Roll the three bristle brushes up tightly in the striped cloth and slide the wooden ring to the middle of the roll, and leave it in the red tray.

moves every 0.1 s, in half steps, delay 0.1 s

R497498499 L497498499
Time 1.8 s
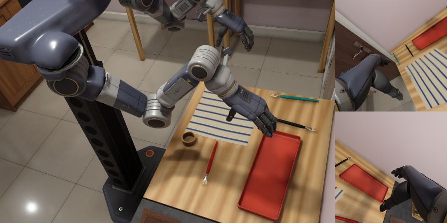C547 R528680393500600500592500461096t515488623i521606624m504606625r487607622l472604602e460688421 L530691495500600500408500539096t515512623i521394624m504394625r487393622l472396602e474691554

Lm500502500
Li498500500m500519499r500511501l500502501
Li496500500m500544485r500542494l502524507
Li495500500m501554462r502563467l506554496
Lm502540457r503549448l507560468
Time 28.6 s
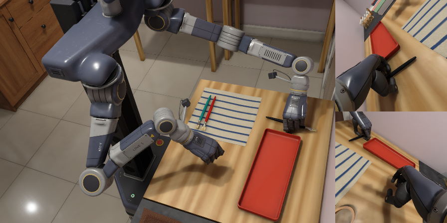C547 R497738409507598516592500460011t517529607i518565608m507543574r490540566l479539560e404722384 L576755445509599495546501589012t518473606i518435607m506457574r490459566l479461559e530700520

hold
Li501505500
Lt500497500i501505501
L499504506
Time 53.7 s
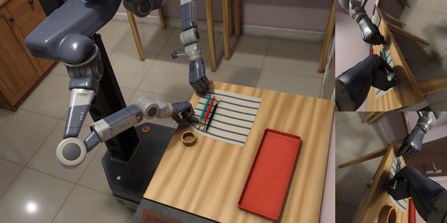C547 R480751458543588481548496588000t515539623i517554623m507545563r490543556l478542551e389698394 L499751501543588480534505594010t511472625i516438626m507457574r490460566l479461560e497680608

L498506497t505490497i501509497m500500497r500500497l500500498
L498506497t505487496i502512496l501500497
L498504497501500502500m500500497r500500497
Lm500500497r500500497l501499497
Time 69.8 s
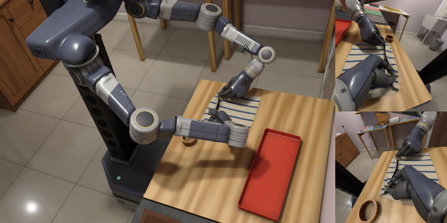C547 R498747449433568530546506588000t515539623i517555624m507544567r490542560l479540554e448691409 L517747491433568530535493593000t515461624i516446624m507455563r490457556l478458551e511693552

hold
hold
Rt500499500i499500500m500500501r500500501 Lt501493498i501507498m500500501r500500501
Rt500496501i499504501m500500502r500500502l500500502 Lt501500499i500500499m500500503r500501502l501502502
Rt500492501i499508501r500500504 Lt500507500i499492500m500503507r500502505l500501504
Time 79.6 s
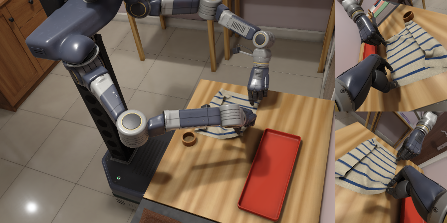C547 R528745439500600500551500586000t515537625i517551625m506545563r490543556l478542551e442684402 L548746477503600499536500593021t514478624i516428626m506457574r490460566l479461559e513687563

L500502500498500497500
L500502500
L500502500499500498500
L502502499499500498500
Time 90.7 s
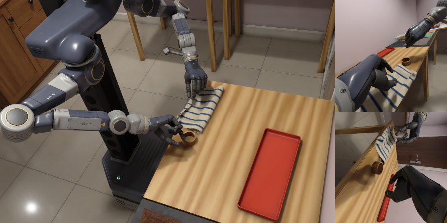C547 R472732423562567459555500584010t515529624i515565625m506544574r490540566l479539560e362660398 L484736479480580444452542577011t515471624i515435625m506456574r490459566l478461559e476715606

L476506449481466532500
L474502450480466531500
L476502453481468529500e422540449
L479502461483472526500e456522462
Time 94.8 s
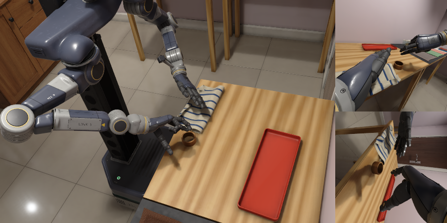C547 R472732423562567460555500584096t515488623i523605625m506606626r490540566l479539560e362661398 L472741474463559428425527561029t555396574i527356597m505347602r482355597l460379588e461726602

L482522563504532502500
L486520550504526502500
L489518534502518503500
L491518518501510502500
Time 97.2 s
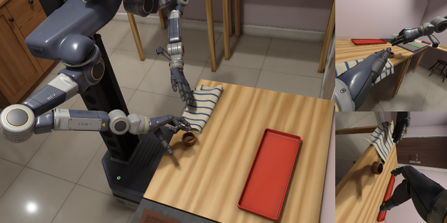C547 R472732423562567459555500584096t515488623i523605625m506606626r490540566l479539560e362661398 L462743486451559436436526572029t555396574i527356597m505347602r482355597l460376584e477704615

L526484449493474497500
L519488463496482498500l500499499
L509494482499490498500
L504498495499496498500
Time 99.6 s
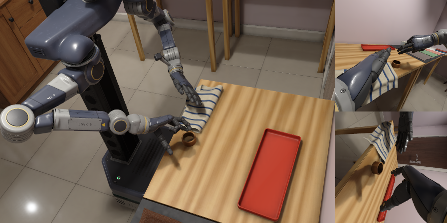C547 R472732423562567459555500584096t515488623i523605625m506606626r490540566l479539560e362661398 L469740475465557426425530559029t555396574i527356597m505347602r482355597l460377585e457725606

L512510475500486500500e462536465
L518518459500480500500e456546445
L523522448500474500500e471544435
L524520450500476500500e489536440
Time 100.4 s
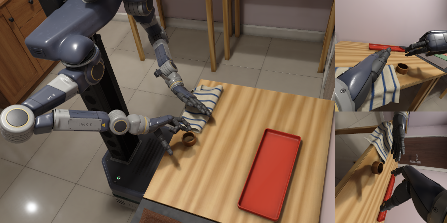C547 R472732423562567460555500584096t515488623i523605625m506606626r490540566l479539560e362661398 L476747461483557419413530540029t555396574i527356597m505347602r482355597l460377585e448737589

L499516503e504500502
L499510503e504500502
L501502502e504500499
L511502495e511500495
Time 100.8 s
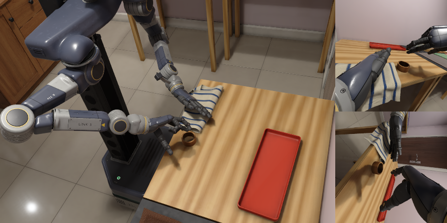C547 R472732423562567460555500584096t515488623i523605625m506606626r490540566l479539560e362661398 L476750460484557419413530539029t555396574i527356597m505347602r482355597l461376584e449737589

L522504490l499501501e520502487
L527504487e519502485
L528502488e515504483
L528504488l499501502e513504484
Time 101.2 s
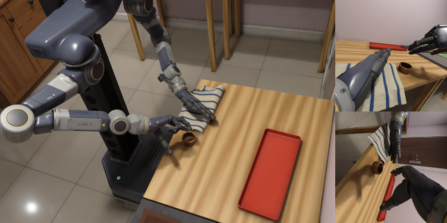C547 R472732423562567460555500584096t515488623i523605625m506606626r490540566l479539560e362661398 L480750458484557419413530539029t555396574i527356597m505347602r482355597l461377584e452737587

L527504487
L527502487l499502502
L528504488
L530504487497500499500
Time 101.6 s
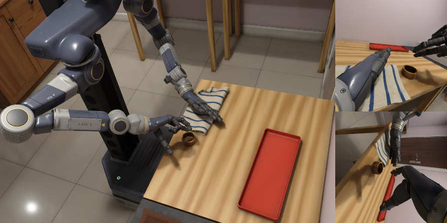C547 R472732423562567459555500584096t515488623i523605625m506606626r490540566l479539560e362661398 L487751455484557420413530539029t555396574i527356597m505347602r482355597l461377585e456738583

L530504487
L527502487l498500500
L528502488
L530504487497498499500l499500499
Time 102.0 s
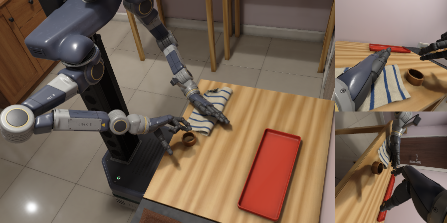C547 R472732423562567459555500584096t515488623i523605625m506606626r490540566l479539560e362661398 L493752452484557419413531539029t555396574i527356597m505347602r482355597l460378586e460738580

L530504487
L527502489
L525502491
L516502494
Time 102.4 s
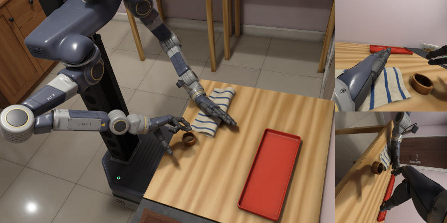C547 R472732423562567459555500584096t515488623i523605625m506606626r490540566l479539560e362661398 L499752449485557419414532539029t555396574i527356597m505347602r482355597l459378585e465737576

L504498499
L498484504l501499500
L495470503499500503500
L484462508
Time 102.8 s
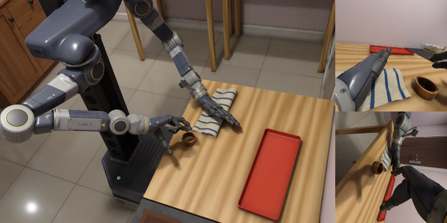C547 R472732423562567460555500584096t515488623i523605625m506606626r490540566l479539560e362661398 L501751448485557419413532538029t555396574i527356597m505347602r482355597l459377585e467737575

L472466516501502502500
L455480526e478502524
L442494532e457508529
L447498526e458508523
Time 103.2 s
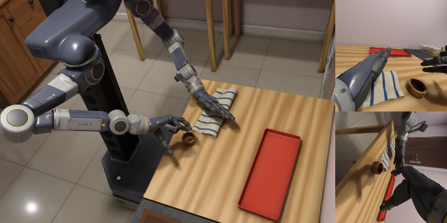C547 R472732423562567460555500584096t515488623i523605625m506606626r490540566l479539560e362661398 L496745451484557420413530539029t555396574i527356597m505347602r482355597l460377585e466736579

L462500518e473502518
L481500511500500500500e489498509
L493500504
hold
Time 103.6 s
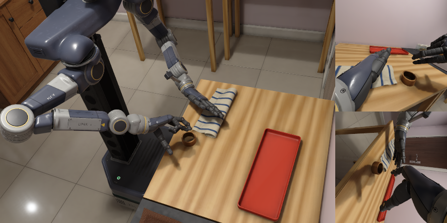C547 R472732423562567460555500584096t515488623i523605625m506606626r490540566l479539560e362661398 L487745455484557419413530538029t555396574i527356597m505347602r482355597l460377585e459737583

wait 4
L499500503
hold
hold
hold
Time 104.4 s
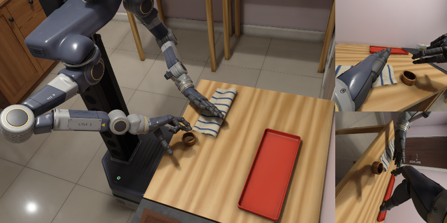C547 R472732423562567460555500584096t515488623i523605625m506606626r490540566l479539560e362661398 L487745455484557419413530539029t555396574i527356597m505347602r482355597l460377585e459737583

L499498503
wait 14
L506506498
L511510495
L508514497
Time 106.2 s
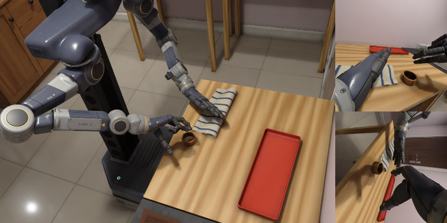C547 R472732423562567459555500584096t515488623i523605625m506606626r490540566l479539560e362661398 L488746455484557419413530539029t555396574i527356597m505347602r482355597l460377585e459737583

L503516501
L501514502
L499514503
L499510503
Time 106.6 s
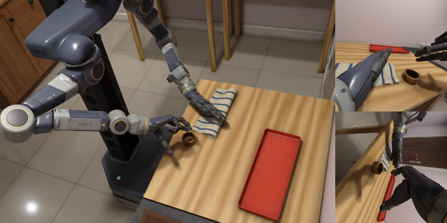C547 R472732423562567460555500584096t515488623i523605625m506606626r490540566l479539560e362661398 L489749454484557419413530539029t555396574i527356597m505347602r482355597l460377585e459738582

L501502502
L511502495
L522504490l499501501
L528504488
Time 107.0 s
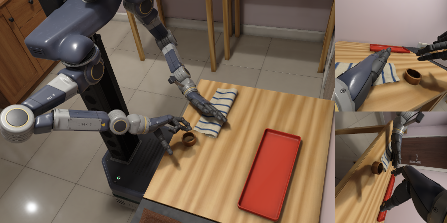C547 R472732423562567459555500584096t515488623i523605625m506606626r490540566l479539560e362661398 L491750453484557419413531539029t555396574i527356597m505347602r482355597l461376584e459738581

L528504488
L528504488l499501501
L528504488
L530502487l498501501
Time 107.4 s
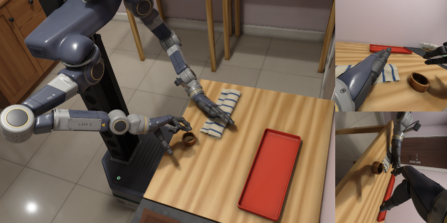C547 R472732423562567459555500584096t515488623i523605625m506606626r490540566l479539560e362661398 L497751450484557420413531539029t555396574i527356597m505347602r482355597l461377585e464737578

L530502487
L530504487l498501500
L528504488
L528504488496500501500
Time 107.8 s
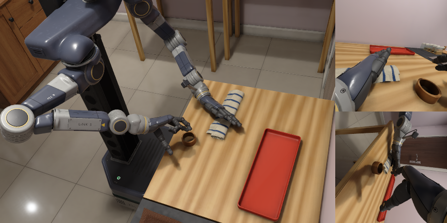C547 R472732423562567459555500584096t515488623i523605625m506606626r490540566l479539560e362661398 L504752447484557420413531539029t555396574i527356597m505347602r482355597l460378586e470736575

L525502491
L514502496
L504500499
L498486501l500499500
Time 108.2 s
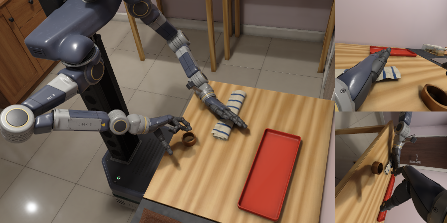C547 R472732423562567460555500584096t515488623i523605625m506606626r490540566l479539560e362661398 L508752445484557419413532539029t555396574i527356597m505347602r482355597l459378585e474734572

L496468505499498503500
L497456514l501500500
L498452526500500500500e528478527
L500454543
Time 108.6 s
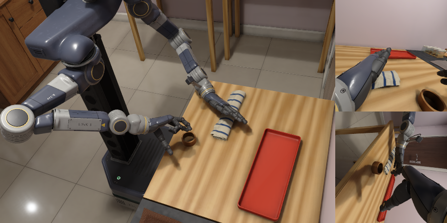C547 R472732423562567460555500584096t515488623i523605625m506606626r490540566l479539560e362661398 L508745446484557419413531538029t555396574i527356597m505347602r482355597l460377586e476733573

L502460557
L500470550
L500478536
L499488520
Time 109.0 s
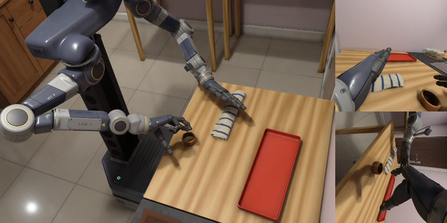C547 R472732423562567460555500584096t515488623i523605625m506606626r490540566l479539560e362661398 L508737457485557419413531538029t555396574i527356597m505347602r482355597l460377585e479728584

hold
hold
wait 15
Lt501500500i500501500
Lt513510506i498506506m499510509r500503503
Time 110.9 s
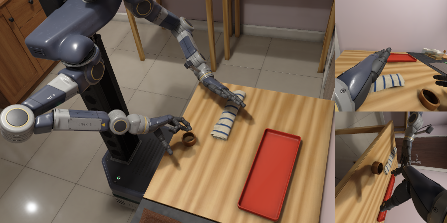C547 R472732423562567459555500584096t515488623i523605625m506606626r490540566l479539560e362661398 L508737458484557419413531538029t555396574i527356597m505347602r482355597l460377585e480726586

Lt523536523i493517516m499551524r501524517l501509508
Lt511565540i491524520m500594505r504575517l507545519
Lt474586544i491531519m502591464r507596480l516576498
Lt445580527m502553454r507571452l516567468
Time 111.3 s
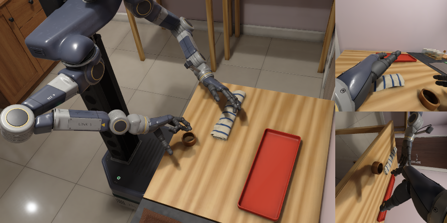C547 R472732423562567459555500584096t515488623i523605625m506606626r490540566l479539560e362661398 L508737458484557419413531538027t577429597i520372612m504404625r483389618l462394597e480726586

Lt451548510i498512505r503527458l504536459
Lt474526498m501503492l506508478
Lm501500494r500501493l504500494
Lt493506498r500500495l502500496
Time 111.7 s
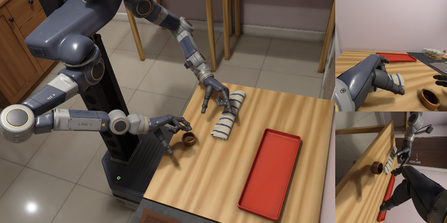C547 R472732423562567459555500584096t515488623i523605625m506606626r490540566l479539560e362661398 L508737458484557419413531538066t522507625i515394623m506457579r490460571l476461564e480726586

hold
Ll501500498
Lt499499500i500502501l501500499
R502498511 L502498499507500500500t500491501i500516501
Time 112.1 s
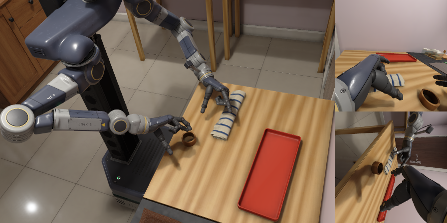C547 R472732423562567459555500584096t515488623i523605625m506606626r490540566l479539560e362661398 L508737458484557419413531538072t516512623i515394623m507456574r490460566l478461560e480726586

R509496525500498500500 L504496495518498498500t500487501i500518498
R516494542500494500500e513544491 L506496491531496496500t500486499i500513495
R522494558500492500500e523564487 L508496487543494496500t500488493i500505494
R521504560499494498500e526584492 L511494483549492494500t500494499i500505497m500500499r500500499
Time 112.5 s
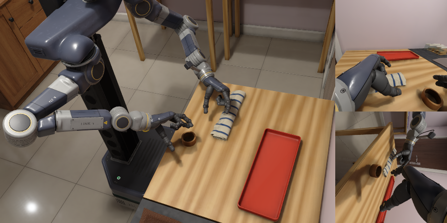C547 R474731428563567461553500585096t515488623i523605625m506606626r490540566l479539560e363667397 L510737457486567427413526541050t515499624i515413622m507456574r490460566l479461560e487722583

R518522548500496500500e523586499 L509494482553492493500t499494503i500508498m500500497r500500497l500500498e586424413
R509532532500496500500 L509496482553492493500t500501500i500499500m499500500r501500500l500499500e574418402
R503534515 L509496482553492493500t500499498i500498500m500500501r500500501
R498522504 L509496482552494492500t500498500i500501500m500501500r500499500l501500500
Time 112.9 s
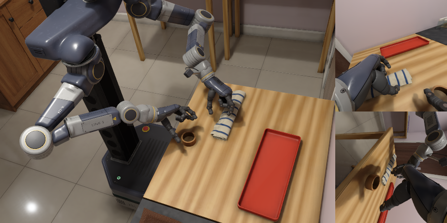C547 R478735438564567463550500587096t515488623i523605625m506606626r490540566l479539560e367684396 L512737454493590457411514544039t515491624i515419619m506456573r490460565l479461559e505706565

R498508501 L509496482550494493500t500500497i500498500m500500501r500500501l500501500
L508498487542494494500t498501496
L506498491531496496500t499502496r500500501l500500501
L504498495518498498500t500501498
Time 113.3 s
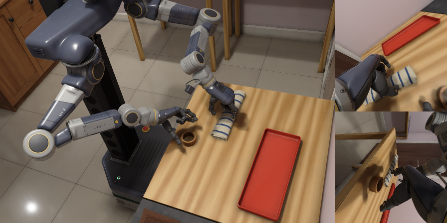C547 R478738438565567463549500587096t515488623i523605625m506606626r490540566l479539560e367687397 L515737451499600492410502543040t515491620i515416619m506456574r490460566l479461559e510694544

L500498500506498498500
hold
hold
hold
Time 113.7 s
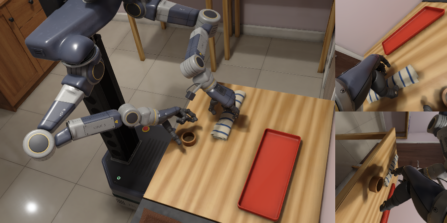C547 R478738438565567463549500587096t515488623i523605625m506606626r490540566l479539560e367687397 L515737451500600500409500541042t515492618i515415619m506456574r490460566l479461560e509691539

hold
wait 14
R499516503t500510502i500495501m500495500
R499530503i500489501m500488500
R498532501t500508501
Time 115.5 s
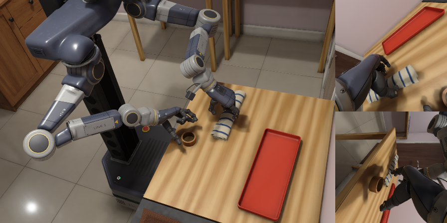C547 R478740439565567463549500587096t515490624i523603625m506605626r490540566l479539560e367688397 L515737451500600500409500541042t515492618i515415619m506456574r490460566l479461560e509692539

R498528501t500504500i500500499m500496500
R498526501t500500499i500502499 L499498503
R499522503t500503501i500499500m500498500r500500499l500500499
R499520503t500501500m500498500r500501500l500501500
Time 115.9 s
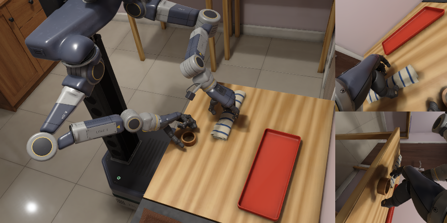C547 R478746438565567463549500587083t515499624i523597626m506596626r490540566l479539560e367693399 L515737451500600500409500541042t515492618i515415619m506456574r490460566l479461560e509692539

R499518503t500504500i501500500l500501500
R498510501t500507500i500498500m500498500r500500498l500500499
Rt500498500i500501500m500500499r500499500l500499500
R498502501t500496500i501500500
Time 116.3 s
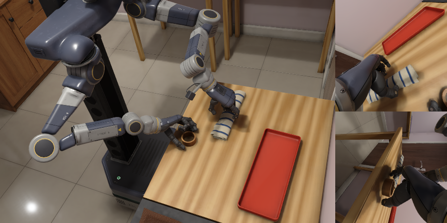C547 R478750438565567463549500587076t515503625i523595626m506594626r490541566l479540559e366695400 L515737451500600500409500541042t515492618i515415619m506456574r490460566l479461560e509691539

Rm500501500r500500501
Rt500502500i501497500m500495501
Ri501496500
Rm500495500
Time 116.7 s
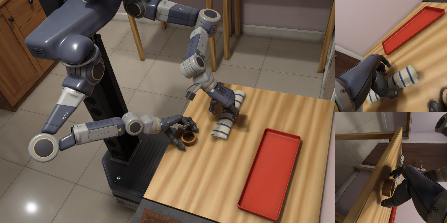C547 R478750438565567464549500587079t515500625i523595625m506593625r490540566l479539559e366695400 L515737451500600500409500541042t515492618i515415619m506456574r490460566l479461560e509692539

Rt500502499i501495500m500495499
Rt500502499i501495500m500495499
Rt500503500i501495500m500495500
Rt500506500i501494500m500495500
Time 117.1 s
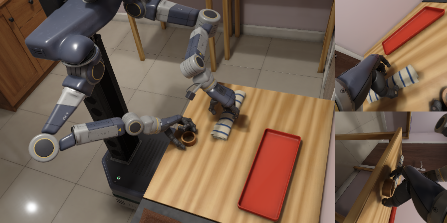C547 R478750439565567464549499587070t515504624i523591625m506586625r490540566l479539559e366695400 L515737451500600500409500541042t515492618i515415619m506456574r490460566l479461560e509692539

Rt500506500i501494500m500495500
Ri501494500m500495500
Rt500505500i501494500m500495500
Rt500505500i501494500m500496500
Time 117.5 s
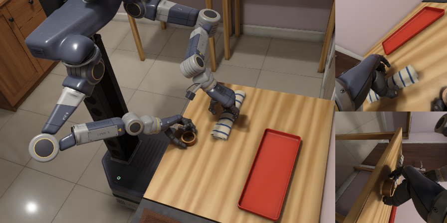C547 R478750439565567464549499587059t515510624i523587625m506579625r490540566l479539559e366695400 L515737451500600500409500541042t515492618i515415619m506456574r490460566l479461560e509692539

Rt500499500i501494500m501500500
Rt500499500i501494500
hold
Ri501495500
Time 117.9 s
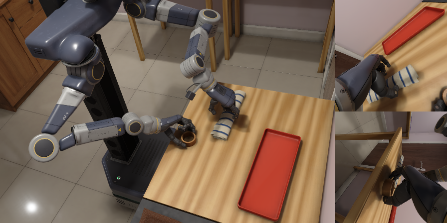C547 R478750439565567464549499587056t515510624i523583625m507578625r490540566l479539559e366695400 L515737451500600500409500541042t515492618i515415619m506456574r490460566l479461560e509692539

hold
Ri501495500
hold
Ri501495500
hold
Ri501496500
Ri501496500
hold
Ri501495500
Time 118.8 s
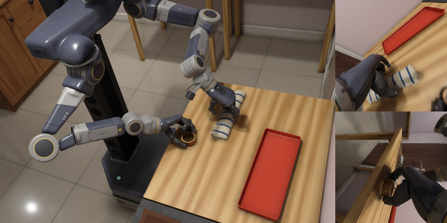C547 R478750439565567464549499587054t515510624i523578625m507578625r490540566l479539559e366695400 L515737451500600500409500541042t515492618i515415619m506456574r490460566l479461560e509692539

hold
Rt500502500i501500500
Rt500508500i500498500m499497500r500500499
Rt501515499i500494499m499494499r500500497l501501498
R500500500t501519498i500491499m499492498 L499502503e502494499
R500484500t501517498i500490499m500492498r500500497l501501497 L499518503
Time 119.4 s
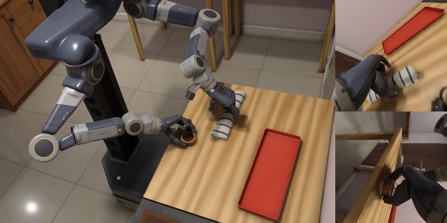C547 R478750439565567464549499587050t515513624i523578625m506578625r490540564l479539558e366695400 L515737451500600500409500541042t515492618i515415619m506456574r490460566l479461560e509692539

R500464500t501517498i500489499m500490498r500500497 L501532502
R503452501504502499500r500500497l500500498 L499536503
R506452501510506501500r500500497l500500498 L498532501
R514464496522512500500t501518497r500500497l500500498 L499518503
